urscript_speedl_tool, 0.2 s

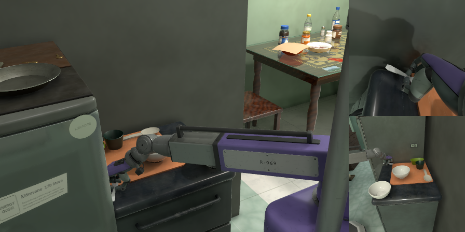R -256 807 1033, -14 99 1, -99 -14 6, 0, tips 18 38 104, 20 55 103, 7 33 77, -8 29 70, -17 30 62. Camera 827, -2 45 89, 100 5 0

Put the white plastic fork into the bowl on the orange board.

speedl(in_tool([-0.010, -0.010, -0.083, 0.00, 0.00, 0.00]), a=5)
rq_move(255)
set_thumb([0.000, 0.000, 0.000])
set_index([0.000, 0.000, 0.000])
set_middle([-0.001, 0.000, -0.007])
set_ring([0.001, 0.000, -0.005])
set_little([0.000, 0.000, 0.000])
